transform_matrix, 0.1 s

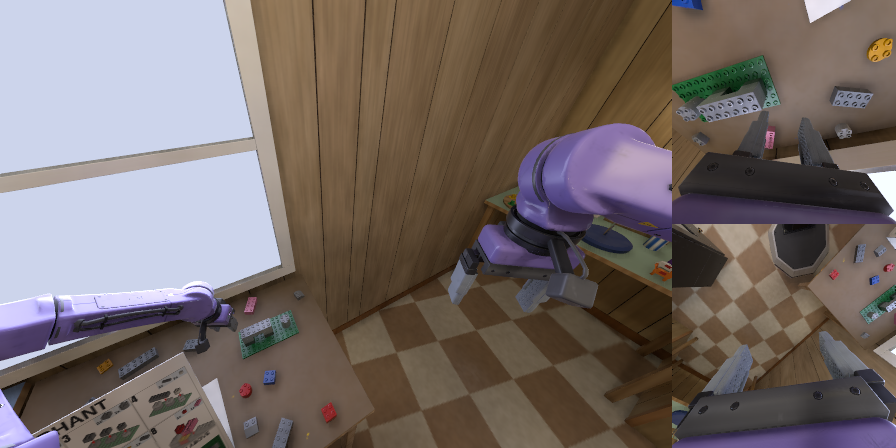R 373 -201 489, 0 0 -100, 0 100 0, 94. L 450 406 99, 20 4 -98, -13 99 1, 43. Base. Camera 136 11 794, 78 10 -61, 13 -99 0
right matrix: -1.000 -0.002 0.000 0.373 -0.002 1.000 0.001 -0.201 0.000 0.001 -1.000 0.489; gripper: 0.094
left matrix: -0.970 -0.134 0.201 0.450 -0.130 0.991 0.036 0.406 -0.204 0.009 -0.979 0.099; gripper: 0.043
base: 0.000 0.000 0.000

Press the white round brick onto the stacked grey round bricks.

left matrix: -0.786 -0.570 0.241 0.459 -0.545 0.822 0.167 0.455 -0.293 0.000 -0.956 0.093
